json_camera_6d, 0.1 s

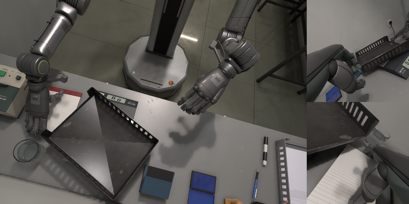R -427 53 797, -5 33 94, -18 92 -34, 114, tips 18 -43 125, 25 154 125, 5 155 125, -15 155 122, -37 150 98. L 117 -6 678, -50 50 70, 52 -47 71, 31, tips 18 -31 148, 25 -80 149, 5 -80 149, -15 -81 145, -33 -83 130. Camera 814, 15 -36 -92
{"right": {"position": [-0.427, 0.053, 0.797], "rotation": [0.982, 0.187, -0.011, -0.179, 0.924, -0.339], "gripper": 0.114, "thumb": [0.018, -0.043, 0.125], "index": [0.025, 0.154, 0.125], "middle": [0.005, 0.155, 0.125], "ring": [-0.015, 0.155, 0.122], "little": [-0.037, 0.150, 0.098]}, "left": {"position": [0.117, -0.006, 0.678], "rotation": [-0.689, -0.724, 0.021, 0.520, -0.474, 0.710], "gripper": 0.031, "thumb": [0.018, -0.031, 0.148], "index": [0.025, -0.080, 0.149], "middle": [0.005, -0.080, 0.149], "ring": [-0.015, -0.081, 0.145], "little": [-0.033, -0.083, 0.130]}}

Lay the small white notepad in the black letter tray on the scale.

{"right": {"position": [-0.426, 0.052, 0.795], "rotation": [0.982, 0.187, -0.014, -0.181, 0.929, -0.323], "gripper": 0.114, "thumb": [0.018, -0.044, 0.125], "index": [0.025, 0.154, 0.125], "middle": [0.005, 0.154, 0.126], "ring": [-0.015, 0.155, 0.122], "little": [-0.037, 0.150, 0.098]}, "left": {"position": [0.117, -0.004, 0.679], "rotation": [-0.689, -0.724, 0.020, 0.520, -0.475, 0.710], "gripper": 0.031, "thumb": [0.018, -0.032, 0.147], "index": [0.025, -0.080, 0.149], "middle": [0.005, -0.080, 0.149], "ring": [-0.015, -0.081, 0.145], "little": [-0.033, -0.084, 0.130]}}
